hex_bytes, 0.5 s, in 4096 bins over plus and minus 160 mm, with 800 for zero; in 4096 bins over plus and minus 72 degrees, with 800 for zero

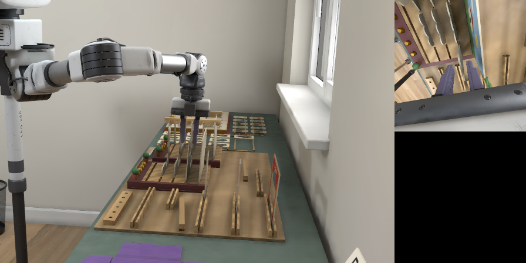R -12 361 1528, -3 100 -1, 100 3 -8, 25. Base. Camera 526, 1 22 98, 100 -3 0

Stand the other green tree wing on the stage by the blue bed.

4D59CC6CF7E07FE7FFC4F800800800
